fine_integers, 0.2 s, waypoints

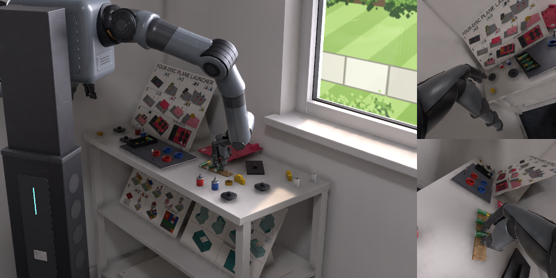R 342 -418 26, 1 4 -100, 67 74 4, 0, tips 15 35 123, 24 58 125, 6 44 66, -13 41 58. L 419 179 194, 0 0 -100, -94 34 0, 96, tips 17 13 122, 29 -106 123, 6 -107 125, -18 -107 121. Base. Camera -1542 -1036 849, 89 31 -34, 33 -94 0
34236,-41847,2627,-11266,-29270,-713,0,1543,3467,12317,2444,5764,12490,560,4374,6612,-1339,4135,5812,41899,17942,19362,18008,-25683,-27,9600,1691,1270,12194,2906,-10604,12347,560,-10698,12457,-1799,-10698,12102,0,0,0

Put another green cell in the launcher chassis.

34302,-41731,5412,-11266,-29267,-704,53,1783,4447,12025,2348,4794,12149,560,4374,6399,-1326,4157,5767,41884,17949,19382,18008,-25684,-23,9600,1684,1262,12196,2906,-10596,12349,560,-10688,12460,-1799,-10703,12098,2,-1,3
